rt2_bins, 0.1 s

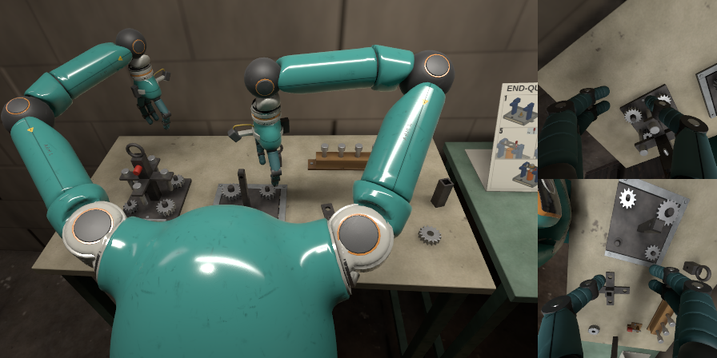R 319 -62 1039, 3 1 -100, 95 31 3, 60, tips 0 -39 145, 12 38 147, -12 38 147. L 558 292 1016, 0 0 -100, -58 -81 0, 48, tips 0 33 145, 12 -32 147, -12 -32 147. Base. Camera -260 -136 1571, 71 10 -70, 7 -100 -7

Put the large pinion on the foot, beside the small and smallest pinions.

0 132 110 123 128 128 128 133 128 128 128 128 128 128 128 128 128 128 128 128 128 128 128 156 128 128 128 128 128 128 128 128 128 128 128 128
